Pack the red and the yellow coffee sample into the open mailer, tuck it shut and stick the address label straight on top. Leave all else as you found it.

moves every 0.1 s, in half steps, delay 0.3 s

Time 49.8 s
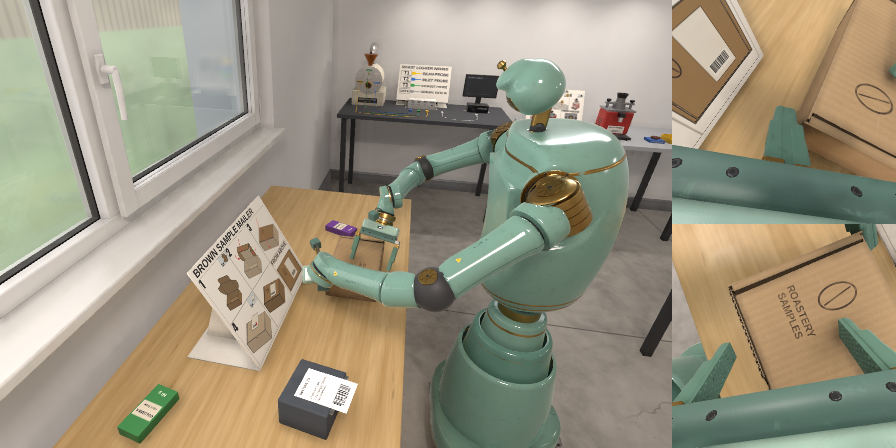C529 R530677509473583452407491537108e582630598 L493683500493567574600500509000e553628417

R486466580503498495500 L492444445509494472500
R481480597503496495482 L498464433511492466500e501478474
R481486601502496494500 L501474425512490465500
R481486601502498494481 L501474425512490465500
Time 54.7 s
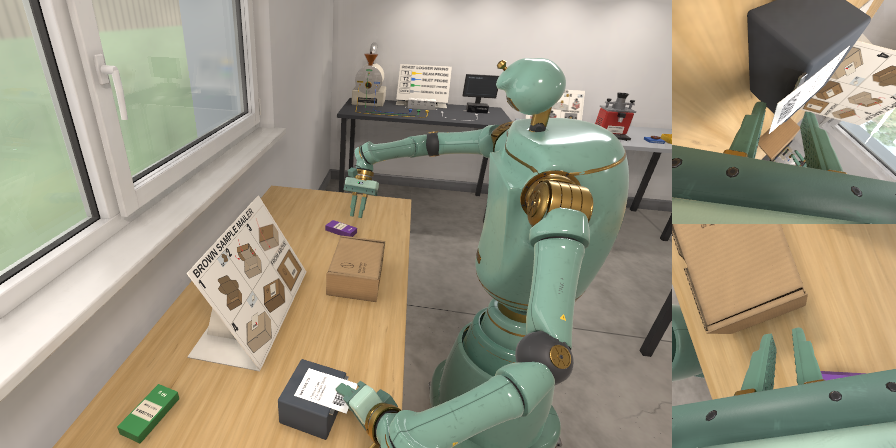C529 R520663562485588455405500532019e593613619 L509678391457548576445419521038e596637380

hold
hold
hold
hold
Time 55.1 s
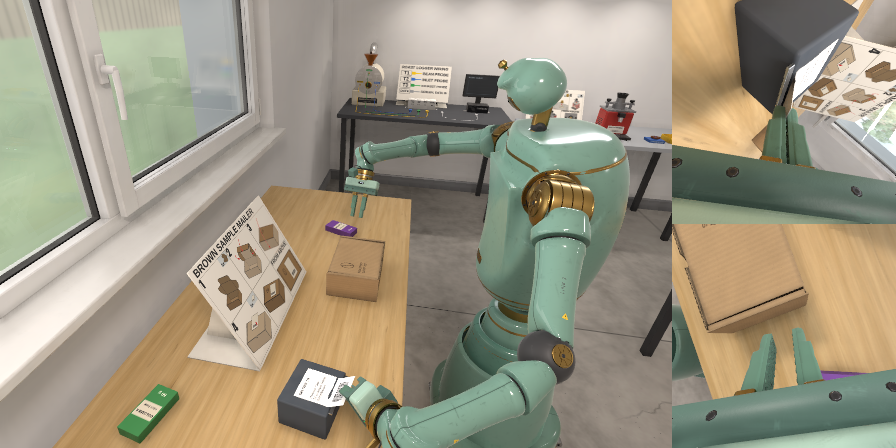C529 R521663562485588455405500532019e593613619 L508675392456546577447418519000e596637380

L498500503
L498484503
L498464503
L498446503500500503500
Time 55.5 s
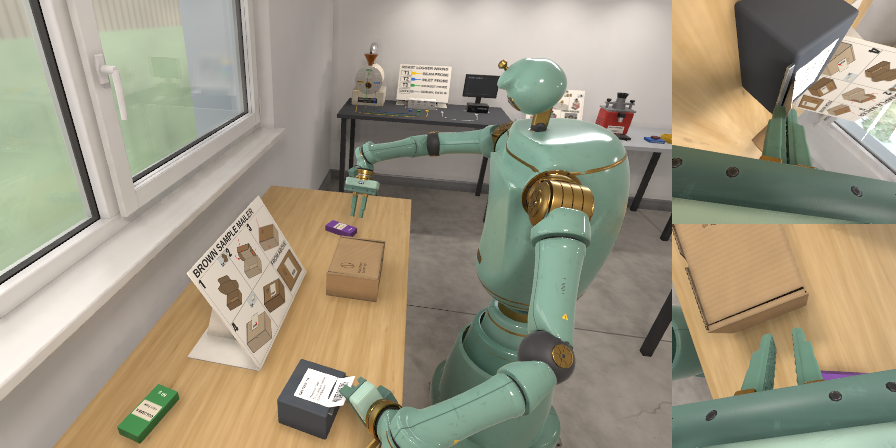C529 R521663562485588455405500532019e593613619 L508675392456546577447418519000e596637380

L502438501503500507500
L500432503505502511500
R500500500 L501426513504500515500
L503428531505500518500
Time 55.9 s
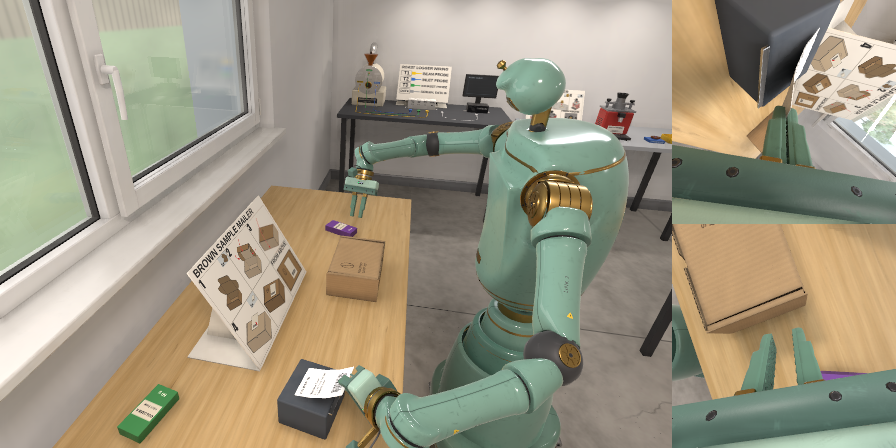C529 R521663562485588455405500532019e593613619 L508667392456547577446418520000e598634378

L510450563500498514500
L515476591496498509500e542532513
L517490605494496505500e539534517
L518494607492496504500e530528516
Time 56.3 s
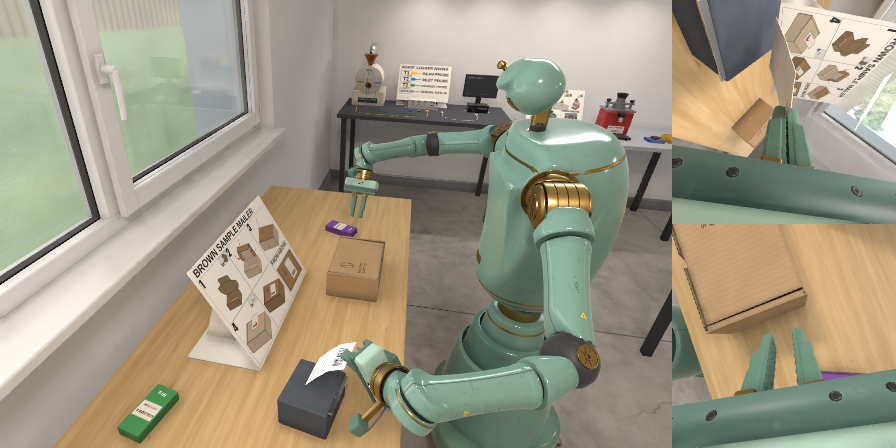C529 R520663562485588455405500532019e593613619 L508652396451540578455412517000e603632375

L517496609491496503500e522520513
L517498609492496501500e514518512
L517496609493496503500e504516512
L517496609492496504500e495516514
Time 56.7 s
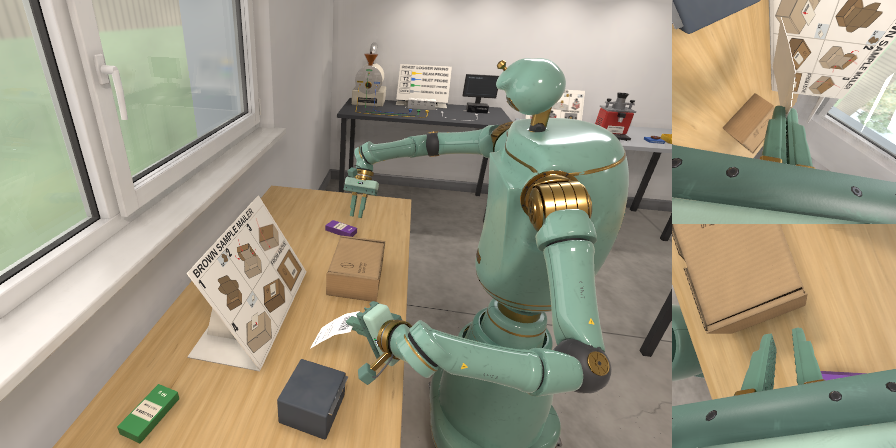C529 R520663562485588455405500532019e593613619 L512650418447543574458412521000e611638378

L517496609492496504500e486518517
L517498609493496503500e477526526
L518498607493496503500e470536540
L517498609493496503500e465544554
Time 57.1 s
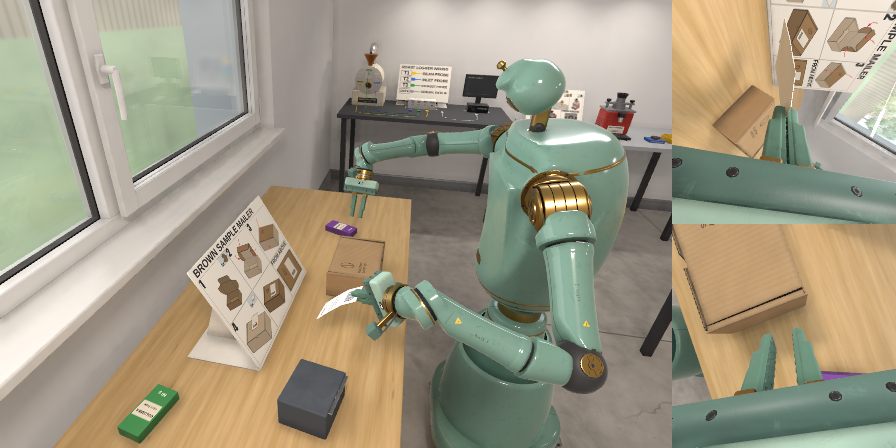C529 R520663562485588455405500532019e593613619 L515649442444546569459412525000e612641380

L517498609495496504500e463550567
L517500609496498502500e464554580
L515502611499498502500
L515502608500496503500
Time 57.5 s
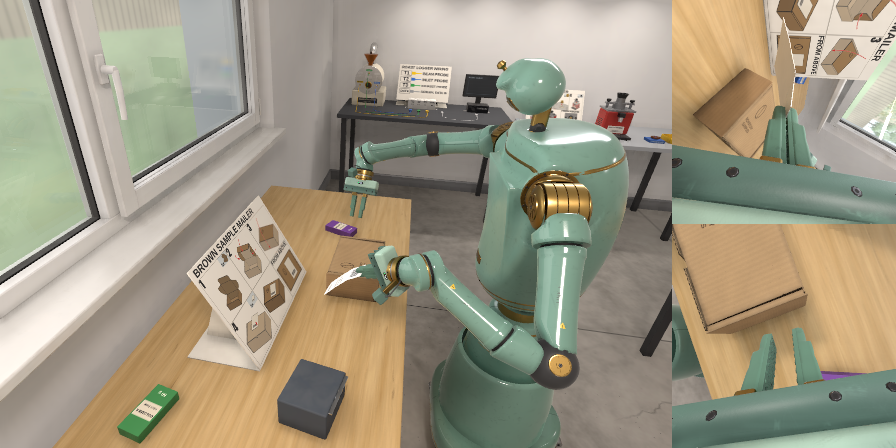C529 R520663562485588455405500532019e593613619 L518649462441548565460413528000e607649388

L517502609503496502500
L518504610506498502500
L515510611512498504500
L515512611518498503500
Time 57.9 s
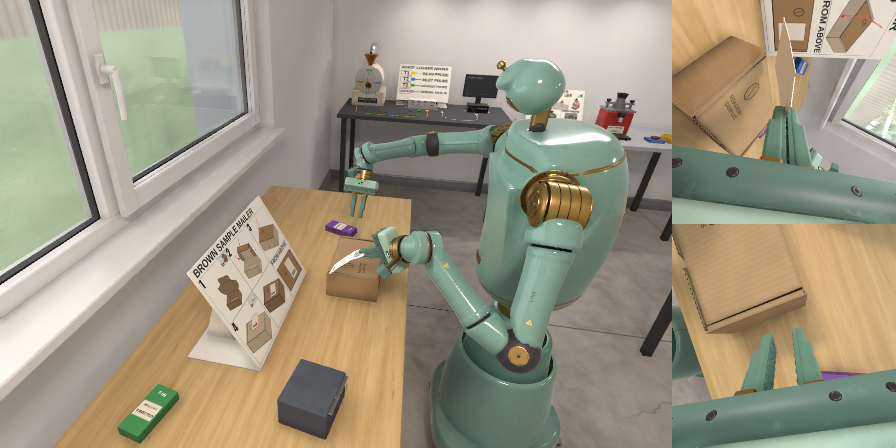C529 R520663562485588455405500532019e593613619 L522649488438547563461412528000e600660407

L516516606520498502500
L515516598523498502500
L510514573519500501500
L508510547513500502500
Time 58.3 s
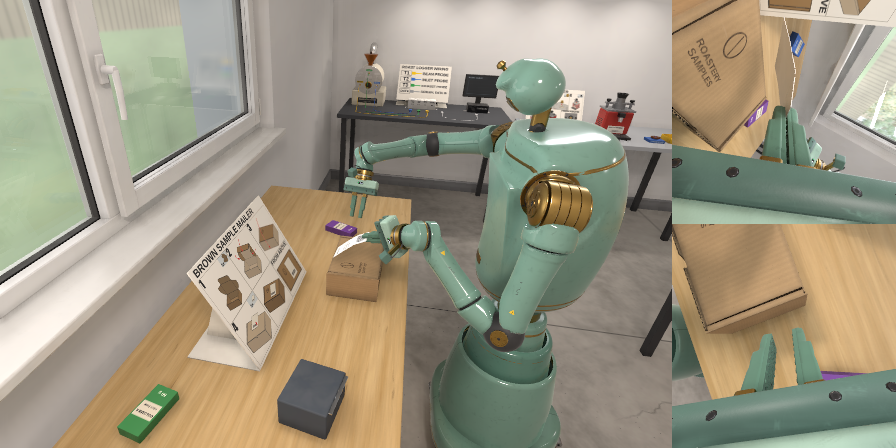C529 R520663562485588455405500532019e593613619 L525651511437540566462409518000e602667429

L504506522
hold
hold
hold
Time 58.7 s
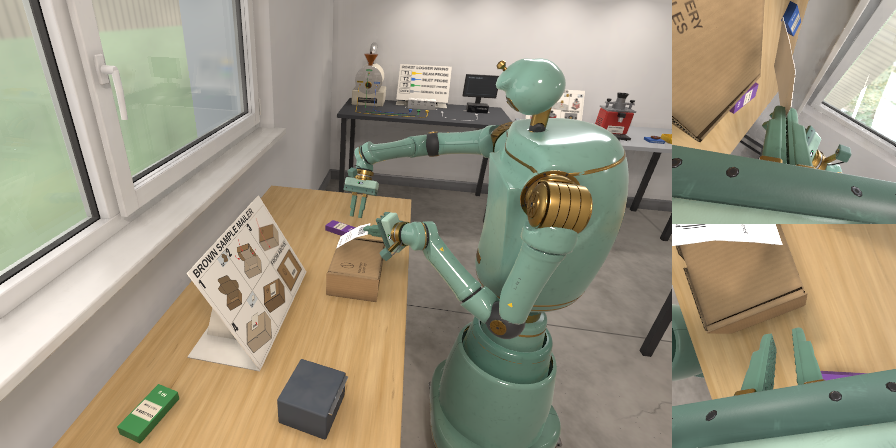C529 R520663562485588455405500532019e593613619 L527653526436531570463407507000e608669441

hold
hold
L501500498
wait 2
L500500500
hold
L501502498
L508514499
R500498497 L514528498
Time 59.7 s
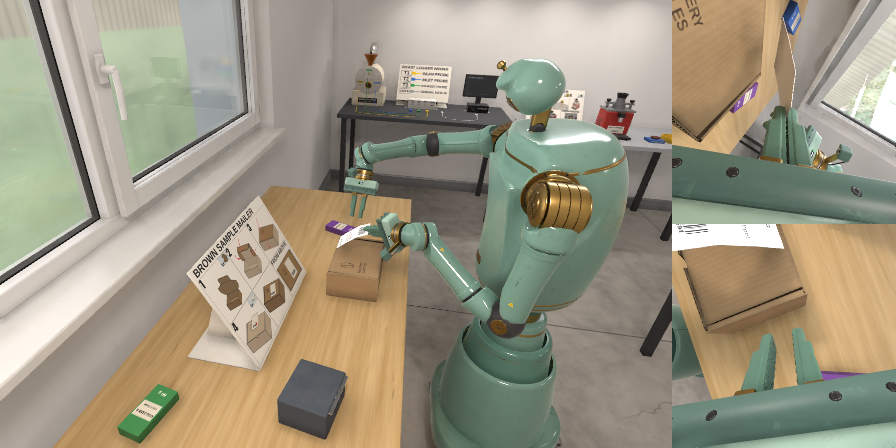C529 R520663562485588455405500532019e593613619 L526654526436531570463407507000e609669442

R499500484 L514536498e517502480
R495504465 L509536497
R492508438 L509536497
R487512418 L514534498
